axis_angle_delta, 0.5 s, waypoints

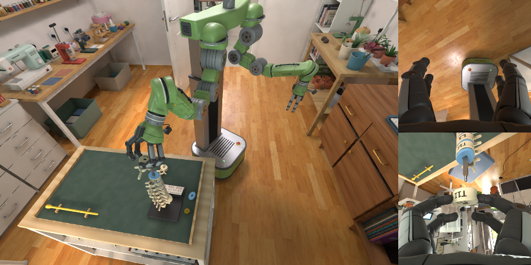R 229 -822 385, 1 -64 -77, 100 2 0, 36, tips 18 -26 130, 18 26 131, -18 20 128, -18 -20 128. L 469 195 94, 0 0 -100, 0 -100 0, 126, tips 18 74 147, 18 -74 147, -18 -74 147, -18 74 147. Base. Camera 612 -943 877, -46 51 -72, 78 63 -6

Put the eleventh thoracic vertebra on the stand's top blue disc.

right position: 0.2 0.3 -1.6; rotation: -0.91 -0.42 -0.01 3.9; gripper: 2.1; thumb: 0.0 0.5 -0.2; index: 0.0 -0.6 -0.2; middle: 0.0 0.0 -0.1; ring: 0.0 0.0 -0.1
left position: 0.0 0.0 0.0
base: 0.0 0.0 0.0
